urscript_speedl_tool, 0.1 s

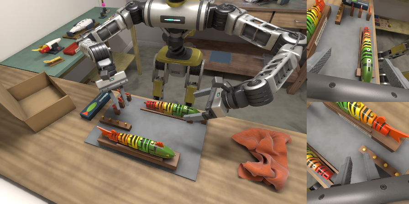R -159 474 444, 28 85 -45, -88 3 -48, 26. L 109 455 404, -74 57 35, 43 0 90, 110. Base. Camera 595, -5 72 69, 100 7 0

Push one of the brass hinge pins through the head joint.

speedl(in_tool([0.032, 0.049, 0.156, -0.06, -0.28, -0.08]), a=5) # right
rq_move(194) # right
speedl(in_tool([-0.054, -0.029, -0.201, -0.04, 0.53, 0.03]), a=5) # left
rq_move(0) # left
set_base([0.000, 0.000, 0.00])
